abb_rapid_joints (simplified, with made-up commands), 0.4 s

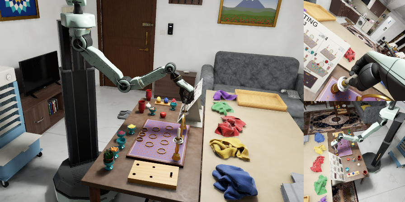R joints -50 43 79 -3 -85 4, 547 574 1009, 0 0 -100, 71 71 0, 6, tips 19 42 149, 30 67 150, 8 67 150, -14 52 68. Torso joints 645. Base. Camera 1737 -414 1642, -79 47 -39, 50 87 5
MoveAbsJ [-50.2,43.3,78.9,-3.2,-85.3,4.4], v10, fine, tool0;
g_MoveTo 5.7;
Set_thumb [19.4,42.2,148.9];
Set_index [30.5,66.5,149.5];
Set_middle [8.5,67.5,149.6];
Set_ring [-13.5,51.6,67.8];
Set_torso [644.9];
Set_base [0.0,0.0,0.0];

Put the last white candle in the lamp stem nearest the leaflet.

MoveAbsJ [-50.2,42.6,78.2,-3.2,-83.9,4.4], v30, fine, tool0;
g_MoveTo 0.0;
Set_thumb [18.5,50.5,146.5];
Set_index [29.7,63.3,148.4];
Set_middle [8.1,61.3,146.6];
Set_ring [-13.5,50.8,68.3];
Set_base [-0.2,0.0,0.0];
